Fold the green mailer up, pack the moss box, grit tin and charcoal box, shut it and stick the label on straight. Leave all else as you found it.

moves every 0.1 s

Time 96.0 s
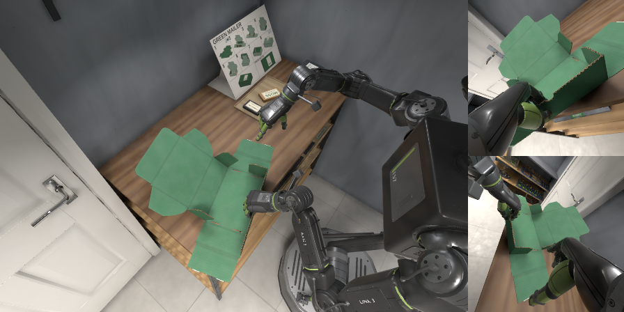C554 R536683409500600500412500453070t515488623i515601625m506543574r490540566l479539560e616665453 L522714350493600503593508463000t515457622i520445624m504446624r487446622l472446609e570705277

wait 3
Rt500501501
Rt513508503i501509497m500500504
Rt545536498i504519492m499508528r500500515l500501503
Rt559565481i508532481m497548550r497520544l497505526
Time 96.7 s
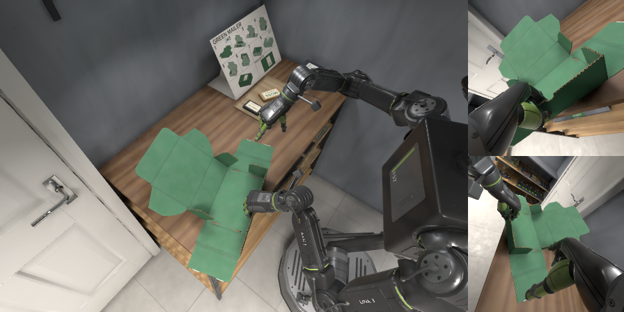C554 R536683409500600500412500453063t534499626i516610622m506543584r490539570l479539560e616665453 L522714350493600503593508463000t515457622i520445624m504445624r487446622l472446609e570705277

Rt540585461i510534474m498593532r493569549l488536544
Rt499580455i507523481m500593500r493600515l485574527
Rm501556480r496577489l483576497
Rt481522487i502504495r500533482l488545481
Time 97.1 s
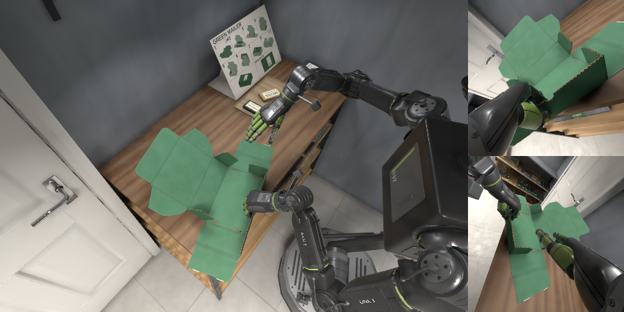C554 R536683409500600500412500453032t567596578i526641600m504644611r483633609l463607598e616665453 L522714350493600503593508463000t515457622i520445624m504445624r487446622l472446609e570705277

Rt489507497i501503496m500509491r500509492
R497501500499499500500t494503499i501502498r500506493l499504496
R481509499493498499500m500504496
R463519499486497498500t498501500
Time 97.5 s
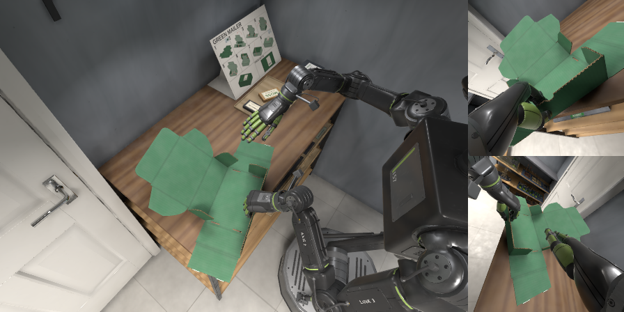C554 R533685409500600495413498451030t556603575i527643598m504653602r483644599l460623585e615666452 L522714350493600503593508463000t515457622i520445624m504445624r487446622l472446609e570705277

R454524499483496497500i500502497
R452524499482496497500t500501499i500501498
R453523498482496498500i500500499
R455522498483497498500i500499501
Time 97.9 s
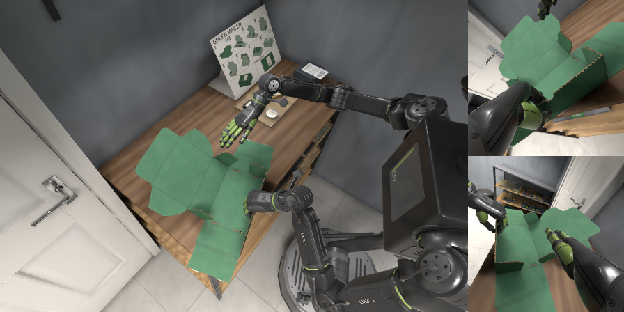C554 R513695408506595469415489448030t556604575i527644596m504653602r483644597l460623585e600672442 L522714350493600503593508463000t515457622i520445624m504446624r487446622l472446609e570705277

R465523497486498499500
R477524496490498499500t501500500
R493524496495499500500
R505522496t499500500
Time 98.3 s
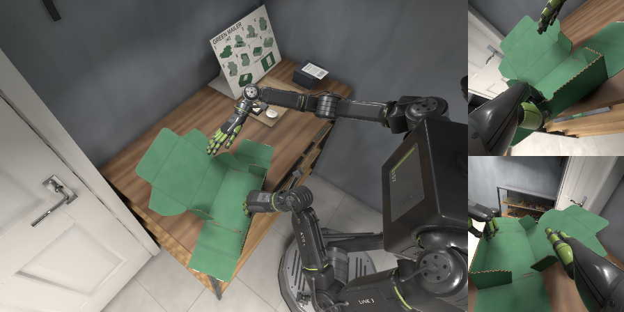C554 R503705406509588454417482448030t557603574i527643597m504653602r483644597l460623585e590674432 L522714350493600503593507463000t515457622i520445624m504446624r487446622l472446609e570705277

R510520497500500500500t497501500
R509516497t496501500
R510511495t499500500
R513507493
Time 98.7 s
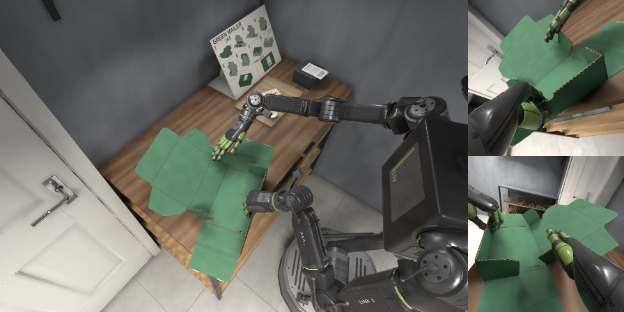C554 R508713404510588454417482448029t554604574i527643597m504653602r483644597l460623585e595679433 L522714350493600503593507463000t515457622i520445624m504445624r487446622l472446609e570705277

R516503493500500501500e519507509
R517499492500500501500t501500500
R518498491501500502500
R518500490501500503500
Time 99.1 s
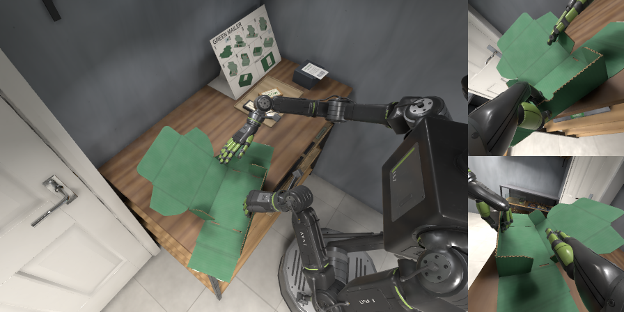C554 R515713401507589455417480448030t556604574i527643597m504653602r483645597l460623585e604682437 L522714350493600503593507463000t515457622i520445624m504445624r487446622l472446609e570705277

R514503491502500506500r500499502l500501499
R510507493503500509500r500500501
R509509494504500510500 L501514498
R508509493504500510500l501499501
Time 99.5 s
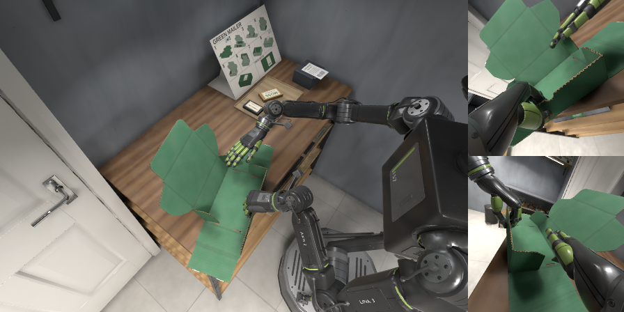C554 R520715398496591459420472447030t556604574i527643597m504653602r483646597l459624584e613686438 L522714350493600503593508463000t515457622i520445624m504445624r487446622l472446609e570705277

R507510494504500510500r499500500l501499500
R507511494504500510500
R506512494503499510500l501499501
R506512494503499510500l501499501
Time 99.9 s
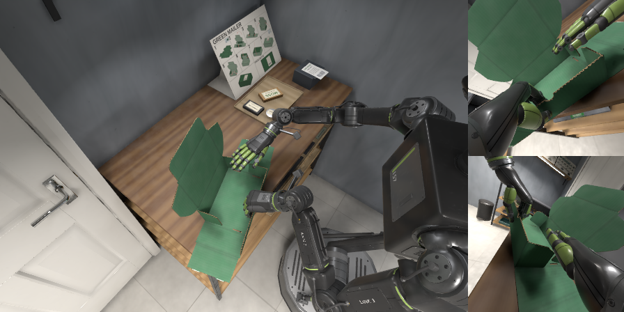C554 R523720396481591464425463445030t556604574i527643597m504653602r482646597l460624583e622690438 L522714350493600503593508463000t515457622i520445624m504445624r487446622l472446609e570705277

R503508496503500507500l501497503
R501504498r499499500l501498502
Rr500499501l501500500
hold
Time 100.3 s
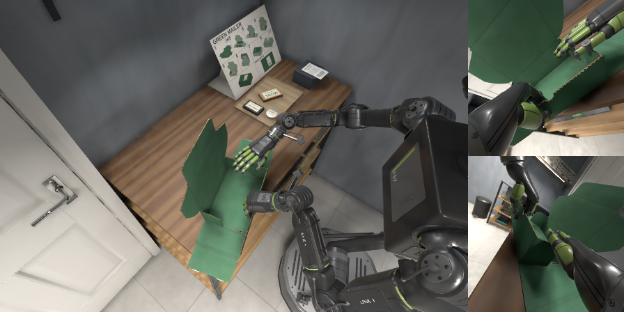C554 R524722395475591466428459444030t556604574i527643597m504653602r482645597l460623584e625692437 L522714350493600503593508463000t515457622i520445624m504445624r487446622l472446609e570705277

hold
Rl500500501
hold
R499501500l500498503
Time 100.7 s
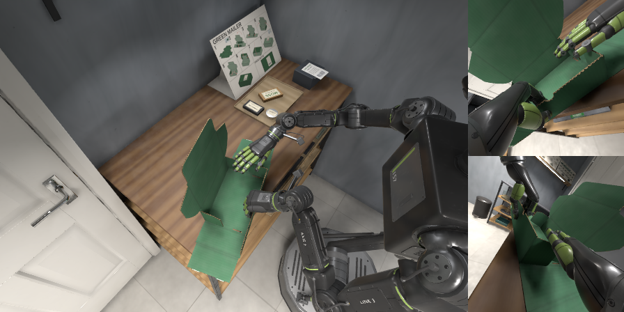C554 R524722395475591466428459444030t556604574i527643597m504653602r482645597l460624583e625692437 L522714350493600503593508463000t515457622i520445624m504445624r487446622l472446609e570705277

Rl500497504
Rl500497504
hold
Rl500498502
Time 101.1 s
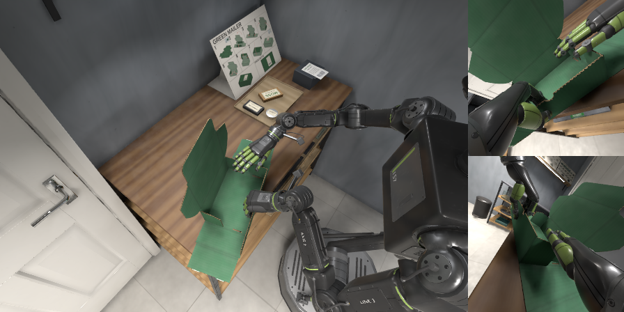C554 R524722395475591466428459444030t556604574i527643597m504653602r482645598l460623585e625692437 L522714350493600503593508463000t515457622i520445624m504445624r487446622l472446609e570705277

R499502499l500497503
R499505499l500498502
R499508499l500497503
R499509500
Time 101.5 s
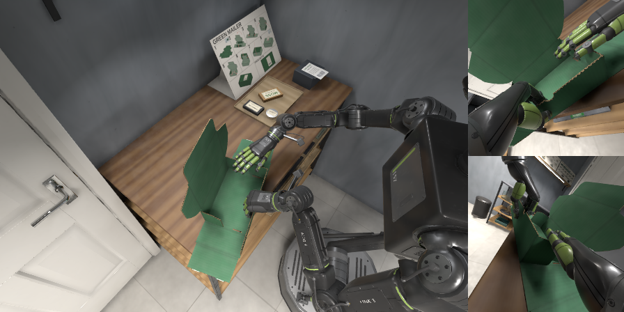C554 R524723395474590466428458444030t556604574i527643597m504653602r483646597l461625583e625692437 L522714350493600503593508463000t515457622i520445624m504445624r487446622l472446609e570705277

R499510500l499495505
R498512499l499494506
R498513498l498494507
R498514498l498494506
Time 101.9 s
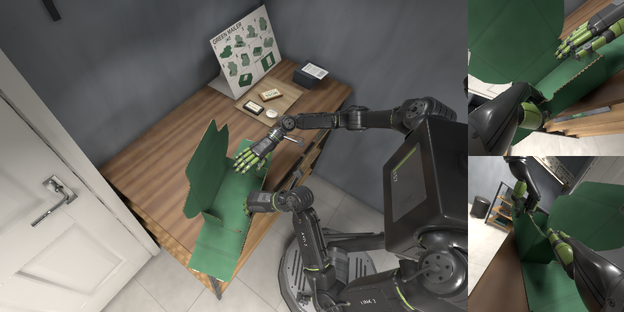C554 R524724394472589466429456444029t555605573i527643597m504653602r484647595l460625582e626693436 L522714350493600503593508463000t515456622i520445624m504445624r487446622l472446609e570705277

R498514498t500499502r498497503l498494507
R498515498l498493508
R498516499t500498503r497496504l498493508 L500515498
Rl499492509
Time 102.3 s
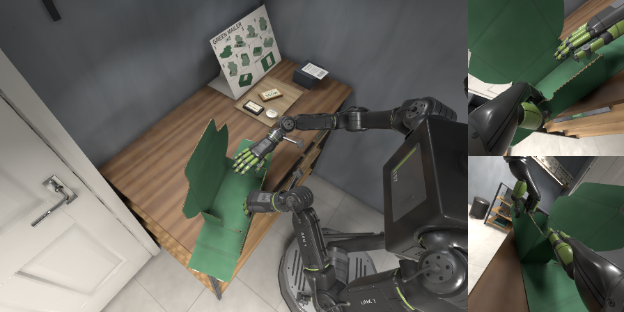C554 R523724394471589465430455445028t554605573i527643597m504653602r484646596l459626581e625694435 L522714350493600503593508463000t515456622i520445624m504445624r487446622l472445609e570705277

R500515500t501497504r496497504l499491510 L501515498
Rr496496504
Rt501497504l500490510
Rr496496505l500490510
R500516501r496498503l500489511 L501515499 B500501499
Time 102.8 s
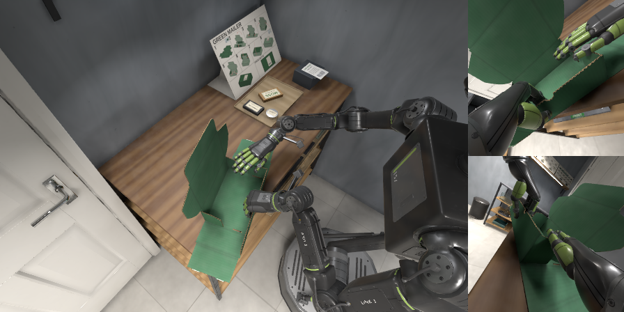C554 R523724394470589465430455445029t553604574i527643597m504653602r483645597l459625583e625694435 L522714350493600503593508463000t515456622i520445624m504445624r487446622l472445609e570705277

R500516502t501498503r496497504 L501515500 B500503498
R500517503501499493500l500489511 L501515502 B500506497
R500517504r496496505l500488511 L502515503499498497500 B499508496
R499517504501499493500l500488512 L502515503 B499509495
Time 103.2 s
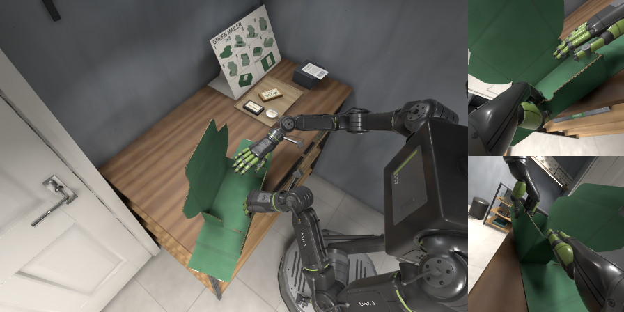C554 R523723394470589465430454445029t553604575i527643597m504653602r483646596l460624584e625694433 L522714350493600503593508463000t515456622i520445624m504445624r487446622l472445609e569705276

R500517506501498493500t502498503r495495505 L502515504498498498500 B499510494
R500517507r495493507l500488511 L502515505498498498500 B499512494
R499518508501498492500t504497502r495492508l500489511 L502515506499498497500 B499513493
R498518508r495496503 L502515507499497497500 B500514492
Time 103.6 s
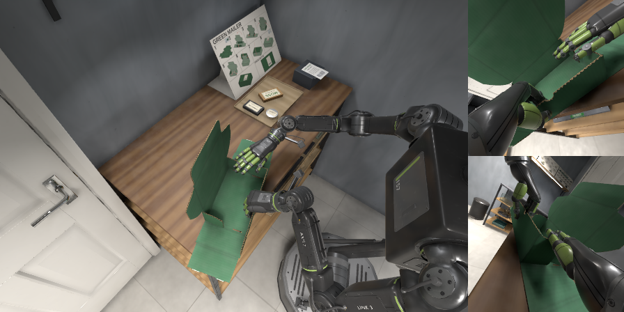C554 R524723394469588465431454444030t554604575i527643597m504653602r484643600l460622587e626693429 L522714350493600503593508463000t515456622i520445624m504445624r487446622l472446609e567705275

R498518508501498491500t504497502r494498501l500490509 L502515507 B499515492
R498519509t504498501r493498500 L502515508498498498500 B499516492
R498519509501498491500t503498501r493498500 L502515508498497498500 B499516491
R498519509501498491500r493498500l500491508 L502515508 B499516491
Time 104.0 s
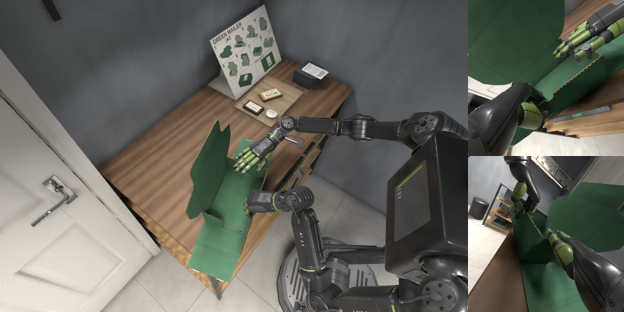C554 R523723394469588465431454445030t556603575i527643597m504653602r484644599l460622586e625692422 L522714350493600503593508463000t515456622i520445624m504445624r487446622l472446609e565705275

R499518509501498491500r492498500 L502515508499497498500 B499515491
R499518508501498491500t502499502r492497499l500491508 L502515507 B499515492
R499518509501498491500r492498498 L501515507498498498500 B499515492
R499518507501498492500t502498502r493499498l500491508 L501515507498497497500 B499514492
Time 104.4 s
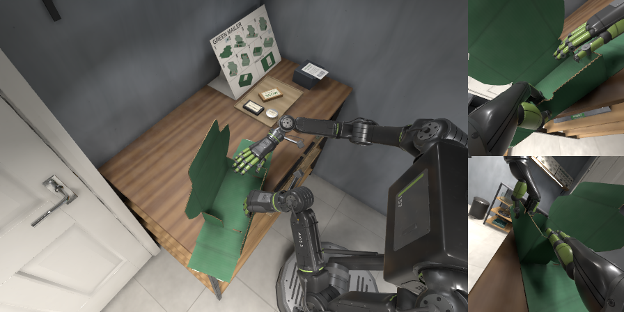C554 R523724394470589465430455445030t557604574i527643597m504653602r479643597l461624584e625692417 L522714350493600503593508463000t515456622i520445624m504445624r487446622l472445609e562705274

R500516506r496500498 L502515505 B499513493
R500516506501498493500r497499500l499489511 L503515505499498498500 B499511494
R500516505 L502515504 B500510495
R501514504l500503497 L503515502498498498500 B500508495
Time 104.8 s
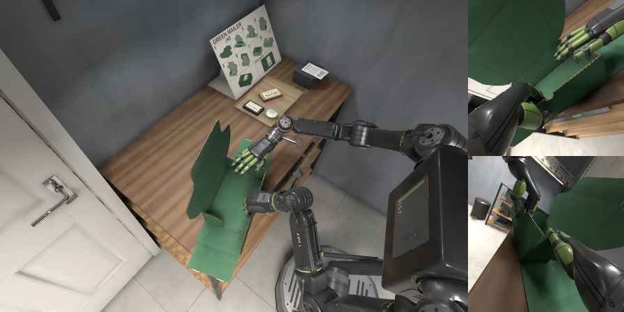C554 R523724394473589464429456445029t556605572i527643597m504653602r477645593l460614594e623690412 L522714350493600504593508463000t515456622i520445624m504445624r487446622l472445609e561704273

R501514503502499496500t502497505r499498504l500507493 L502515501 B499506496
R501514502r500498504l500508493 L501515501498498498500 B499505497
R501514501r500497505l500505495
Rt502496505r501496506
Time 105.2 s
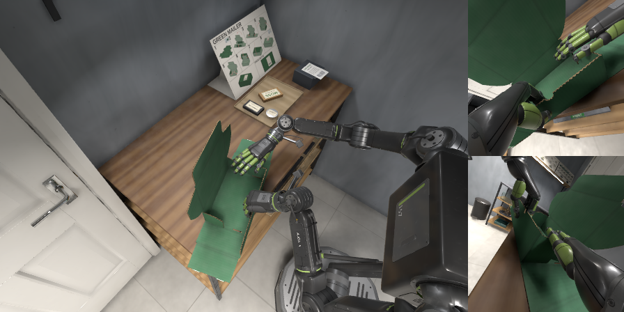C554 R523724394473590464428457445029t556605573i527643597m504653602r479648592l460622586e623690411 L522714350493600503593507463000t515456622i520445624m504445624r487446622l472445609e560704273

R500515500t502496505r502496506l501501498
R501517500t501496506r502496506
Rr501495506l501500500 L501515498
Rr500495506l500499500
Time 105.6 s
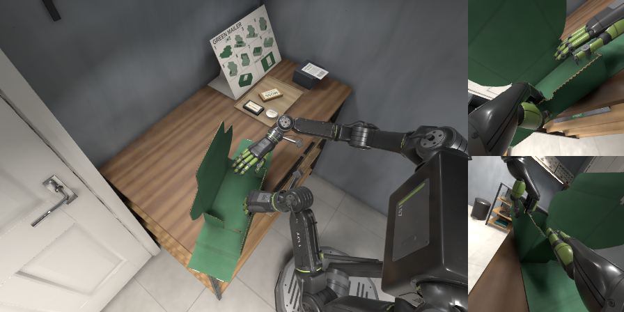C554 R523724394473589464429457445029t557604573i527643597m504653602r483647594l461620589e622690411 L522714350493600503593507463000t515456622i520445624m504445624r487446622l472445609e560704273

R501517499t500496506r499495507
Rr499496505l499503496 L501516498
Rt500496506r498494507
Rt501496506r498493508
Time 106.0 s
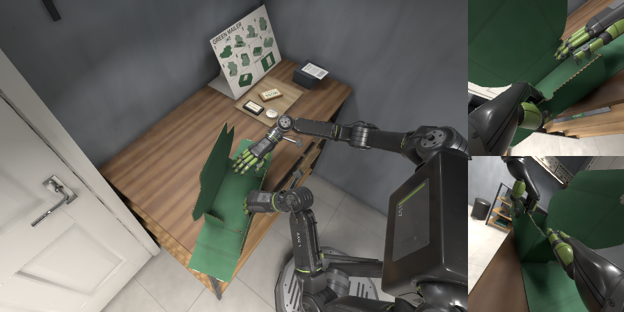C554 R523724394473589464429457445029t555604574i527643597m504653602r484646596l461620589e622690411 L522714350493600503593508463000t515456622i520445624m504445624r487446622l472445609e560704273

Rr497493508l499504495
Rt501495506 L498501501500500500500t503476487i500514494m501506497r501505498l500501500
Rl499504495 Lt501494498i500503499m500502500r500501500
Rl500503495 Lt500501500i500499500m500499500r500499500l500498500
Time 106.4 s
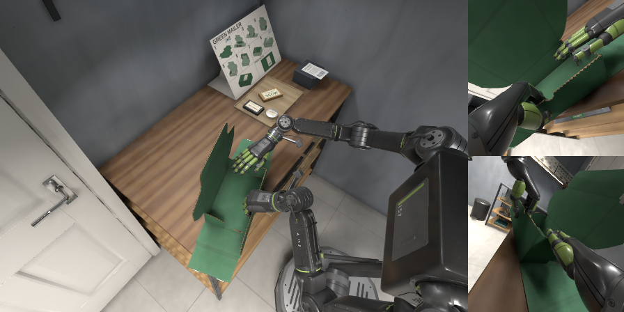C554 R523724394473589464429456445030t554604575i527643597m504653602r484645597l460621588e622690411 L522713350493600503592508463000t515458623i520444625m504445624r487446623l472445609e560704273

Rt501496506r496493508l500503494 Lt500503500i499496500m500496500r500496500
Rt503496506r495493508l500503494 Lt500507500i500493500m500493500r499489501l500492500
Rr495493508l500503494 Lt500523500i500480500m500481500r501483499l500481500
Rt502496505r495492508l500503494 Lt500524501i501483501m500484501r501481499
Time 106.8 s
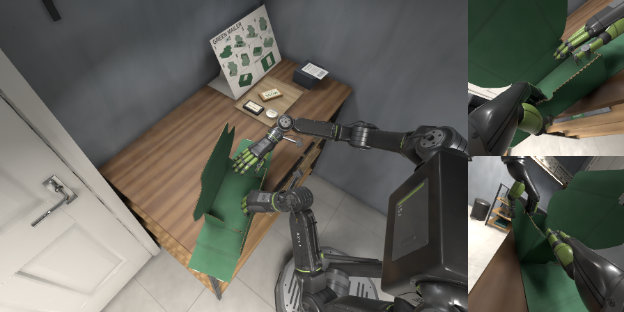C554 R523724394472589464429456445030t556604575i527643597m504653602r484646597l460622587e623690411 L522714350493600503593508463027t515473623i520430625m504431624r487431622l472431610e560704273

Rt501496505r495491509l500503493 Lt500516501m500488501l500488500
Rl500504493 Lr500494499l500493500
R502517499r495493507l501503493
R502517499r494493507
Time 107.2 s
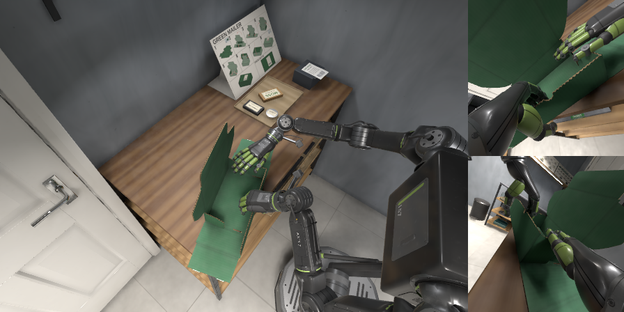C554 R523724394472589464429456445030t555604575i527643597m504653602r483645597l459624582e623690411 L522714350493600503593508463045t515483624i521424626m504424625r488422621l472421610e560704273

Rt501496505
hold
Rt503496505
Rl501501500
hold
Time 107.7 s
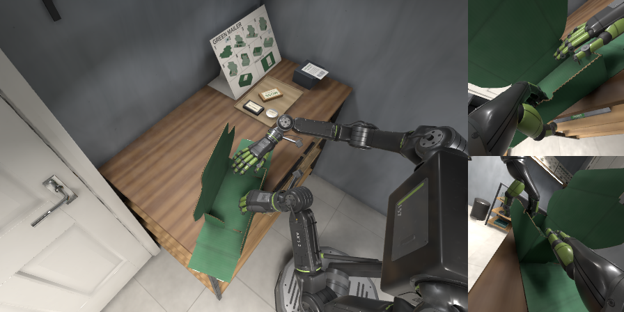C554 R523724394473589464429456445030t557603574i527643597m504653602r481644598l460625580e623690411 L522714350493600503593508463045t515484624i521424626m504424625r488422621l472421610e560704273

Rt500496505l501500501
Rr497494506
Rl501500501 L499498499499499499500
Rt500497505l501500502 L500492499498499498500
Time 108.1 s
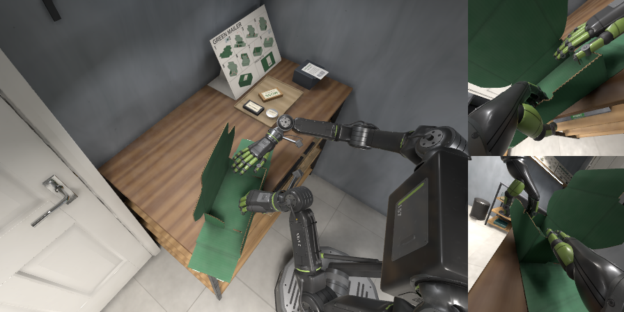C554 R523724394472589464429456445030t554604575i527643597m504653602r481644598l460625581e623690411 L522713350494600503593507464045t515484624i521424626m504424625r488422621l472421610e560704273

Rt502496505r497494506l500499502 L501484499
R503517499502499496500r498495506l500499502 L501477497500502499500
Rt501497505 L500475494500506499500
L500480489499512499500e483494489
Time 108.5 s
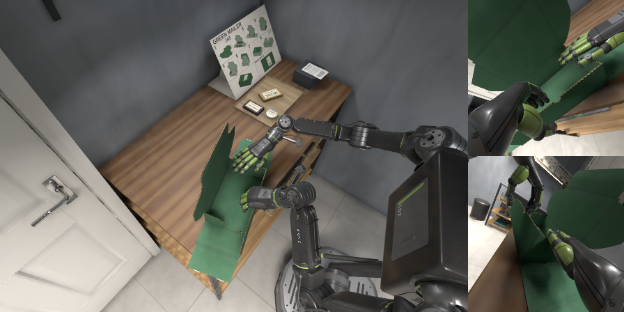C554 R523724394473589464429456445030t555604575i527643597m504653602r482646597l460625582e623690411 L522705348495600502591505460045t515483624i521424626m504424625r488422621l472421610e557702276

Rt500497504r497495505l501498503 L502485485499516499500e474491476
Rt500497504r498495505l501498504 L502488483499518498500e470487470
Rl501497505 L502488483499518498500e470484469
Rt500497505r498494506l501496505 L502487483499518498500e475485472
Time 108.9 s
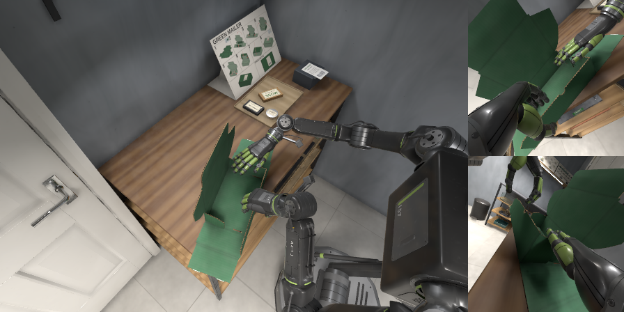C554 R523724394472589464429456445030t555604574i527643597m504653602r482645597l460625583e623690411 L524699342496600502578504437045t515483624i521424626m504424625r488422621l472421610e545697264

Rt501496505r498494506l501495506 L503487484499518498500e484489477
Rt500497505l501495505 L503486484499518497500
Rt498497504 L503486484499518497500
Rt500497504 L503487484500518498500
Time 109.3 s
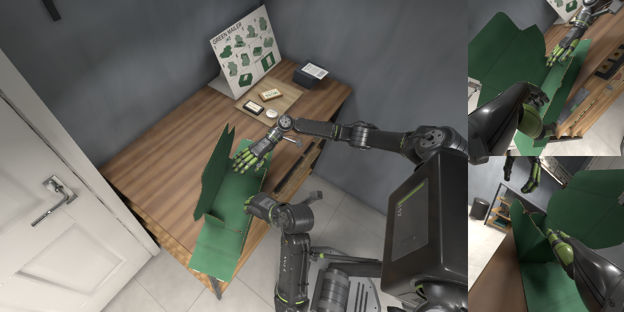C554 R523724394472589464429456445030t554604575i527643597m504653602r482643599l460625583e623690411 L526693334499600501557502418045t515483624i521424626m504424625r488422621l472421610e540693255

Rt500497504 L501489483500518499500t500508500i500492500m500492500r500493500l500492500
Rt502497504r498496504l500496505 L495494478499518498500t500520500i500480500m500480500r500481500l500482496
Rt501497504 L489498474499518498500t500526499i500475499m500474500r500475500l500478493
Rt500498504r498497504l500495506 L485501472500518498500t500520499m500479500r500482500l500484493
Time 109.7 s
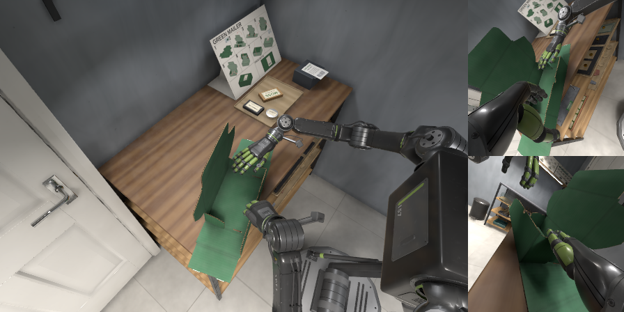C554 R523724394472589464429456445030t553604575i527643597m504653602r482643599l460625583e623690411 L525690325500600500532500405082t515502624i521404626m504404626r488404622l472403606e538690244

Rl501494507 L484503471500518498500i500492499m500489499
Rt499498504r498497503 L484504470500518499500i500496499r500496500
Rt497498504r498497503l501493508 L484503470500518499500r500497500
L484503471499518499500
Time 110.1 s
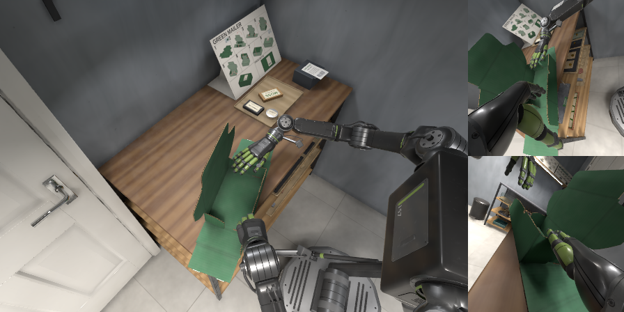C554 R523724394472589464429456445029t552604575i527643597m504653602r482644598l460625583e623690411 L518691312501600500505500400096t515512623i521395624m504394625r487394622l473399604e538686231

Rt498498503r499497503l501492508 L483504471499518499500i500499500
Rt500498503r499497503 L483503471499517499500e500493487
Rl501492509 L486503474499515499500
Rt502498503r499498502 L492502486500509499500
